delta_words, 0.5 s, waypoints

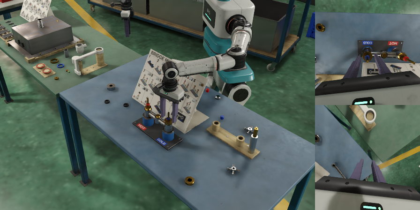R -193 969 2027, 0 100 0, 11 0 99, 32. L 50 1028 1252, 0 100 0, -79 0 61, 53. Base. Camera 1168, 0 61 79, 100 0 0

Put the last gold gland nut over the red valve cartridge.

R right 0 L right 15 up 62 near 7 tipaway 2 ccw 11 tipright 2 B500500500
